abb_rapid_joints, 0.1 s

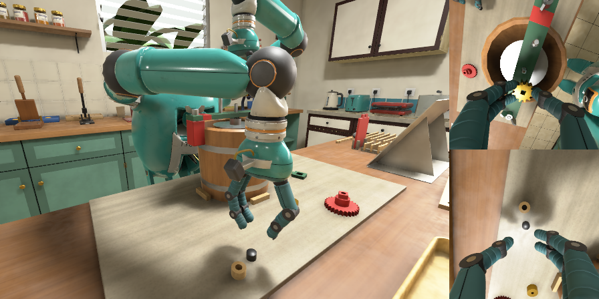R joints 117 41 -86 45 -79 88 13, 675 -173 80, -1 -1 -100, -96 -27 1, 33, tips 0 -26 146, 12 24 147, -12 25 147. L joints 139 44 -71 93 -62 101 -82, 426 -5 295, 0 0 -100, -97 -24 1, 20, tips 0 19 145, 12 -18 147, -12 -18 146. Torso joints 386. Base. Camera 889 -399 296, -78 56 -28, 59 81 0
T_ROB_R: MoveAbsJ [116.7,40.9,-85.8,45.3,-79.0,87.7,13.3], vmax, fine, tool0;
T_ROB_R: g_MoveTo 33.3;
T_ROB_R: Set_thumb [0.0,-25.9,145.7];
T_ROB_R: Set_index [11.5,24.4,146.6];
T_ROB_R: Set_middle [-11.5,24.7,146.5];
T_ROB_L: MoveAbsJ [139.2,44.3,-71.1,92.6,-62.2,101.5,-82.3], vmax, fine, tool0;
T_ROB_L: g_MoveTo 20.5;
T_ROB_L: Set_thumb [0.0,19.3,145.1];
T_ROB_L: Set_index [11.5,-18.1,146.5];
T_ROB_L: Set_middle [-11.5,-18.5,146.0];
Set_torso [385.5];
Set_base [0.0,0.0,0.0];

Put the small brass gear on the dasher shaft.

T_ROB_R: MoveAbsJ [116.7,40.9,-85.7,45.3,-79.0,87.7,13.2], vmax, fine, tool0;
T_ROB_R: g_MoveTo 33.4;
T_ROB_R: Set_thumb [0.0,-25.8,145.8];
T_ROB_R: Set_index [11.5,24.7,146.7];
T_ROB_R: Set_middle [-11.5,25.1,146.6];
T_ROB_L: MoveAbsJ [139.3,42.7,-71.5,91.2,-62.7,101.1,-81.4], vmax, fine, tool0;
T_ROB_L: g_MoveTo 5.8;
T_ROB_L: Set_thumb [0.0,7.7,141.0];
T_ROB_L: Set_index [11.5,-7.4,142.7];
T_ROB_L: Set_middle [-11.5,-9.9,143.2];
